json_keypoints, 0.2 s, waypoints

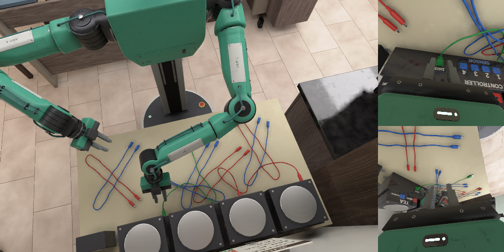R 422 -307 236, 22 45 -87, -89 45 0, 26. L 644 -158 88, 52 -4 -86, 6 100 -1, 26. Base. Camera 801 -32 1098, -40 5 -91, 23 97 -4
{"right": {"points": [394.8, -360.4, 339.8, 442.4, -317.3, 235.8, 401.0, -296.3, 236.0]}, "left": {"points": [582.3, -153.2, 190.6, 645.6, -134.9, 87.7, 642.8, -180.8, 88.2]}, "base": [0.0, 0.0, 0.000]}

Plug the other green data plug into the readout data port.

{"right": {"points": [403.7, -328.0, 321.7, 439.8, -274.8, 217.8, 394.7, -264.1, 218.0]}, "left": {"points": [550.0, -117.6, 208.2, 613.4, -102.8, 104.8, 607.5, -148.4, 104.9]}, "base": [0.1, 0.0, 0.000]}
